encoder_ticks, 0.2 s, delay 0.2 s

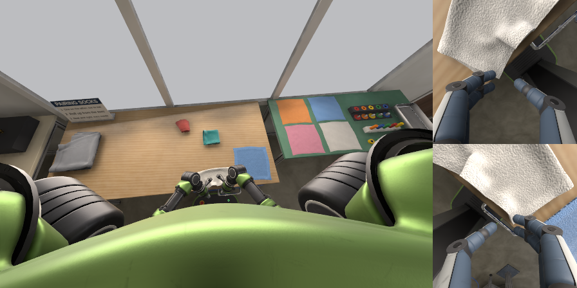R joints -28 -23 94 35 -85 60, 215 -83 847, 7 0 -100, 75 -65 5, 27, tips 0 -22 146, 12 22 147, -12 22 147. L joints -34 -24 94 37 -82 64, 200 68 847, 6 0 -100, -76 -65 -5, 31, tips 0 25 145, 12 -23 147, -12 -24 146. Torso joints 839. Base. Head -5 66. Camera 90 -5 1821, 41 -4 -91, -9 -100 0
1731,1781,3121,2450,1080,2732,27,0,-22,146,12,22,147,-12,22,147,1662,1775,3122,2464,1115,2779,31,0,25,145,12,-23,147,-12,-24,146,839,0,0,2048,1991,2798

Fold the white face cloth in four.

1771,1827,3065,2459,1051,2727,11,0,-15,143,12,16,145,-12,15,145,1713,1824,3066,2474,1082,2766,11,0,15,143,12,-16,145,-12,-16,144,839,0,0,2048,1992,2798
